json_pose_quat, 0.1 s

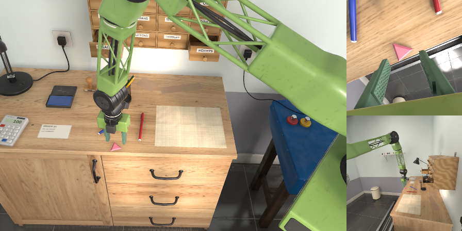R 821 181 828, -1 0 -100, -86 -51 1, 55. Camera 198 641 1764, 42 -55 -72, -75 -66 6
{"arm": {"position": [0.821, 0.181, 0.828], "rotation": [0.003, 0.869, -0.494, -0.003], "gripper": 0.055}}

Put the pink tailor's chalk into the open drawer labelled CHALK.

{"arm": {"position": [0.823, 0.179, 0.822], "rotation": [0.001, 0.870, -0.494, -0.002]}}
